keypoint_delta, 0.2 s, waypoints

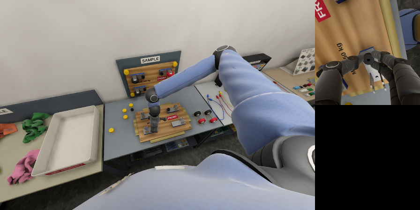R -20 800 385, 0 100 1, -16 1 -99, 16, tips 0 -20 176, 15 18 177, -15 19 177. Camera 865, 0 79 61, 100 0 0

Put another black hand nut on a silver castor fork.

R500499499507500483496500518t500514495i500489496m500489495
